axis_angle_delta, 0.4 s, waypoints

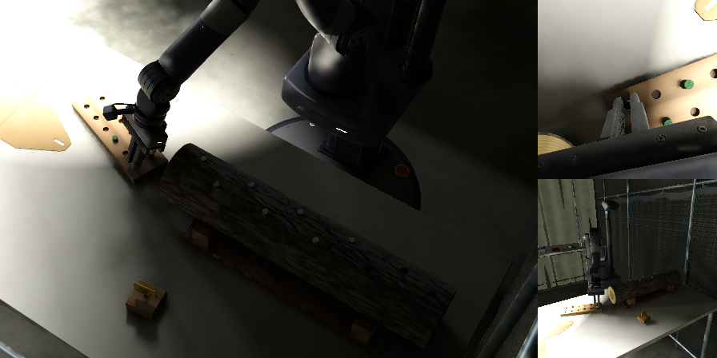R 568 -224 43, 32 -14 -94, -40 -92 0, 11. Base. Camera 1346 561 1519, -50 -28 -82, -55 84 5

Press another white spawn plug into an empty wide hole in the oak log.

position: -0.1 2.0 13.2; rotation: -0.01 -0.01 1.00 6.5; gripper: 0.0
